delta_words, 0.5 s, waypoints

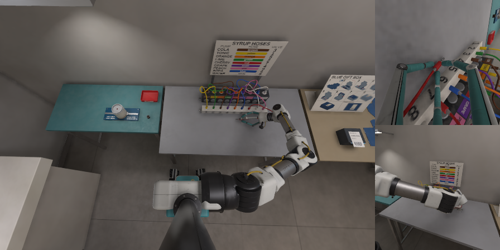R 427 1147 512, -64 72 26, -38 -59 71, 24, tips 0 -17 199, 17 10 199, -15 9 200. Base. Head 0 68. Camera 1168, -1 93 37, 100 1 0

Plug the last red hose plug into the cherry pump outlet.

R down 3 away 1 tipaway 0 close 23t500505499i493496498m508496498 B500500500
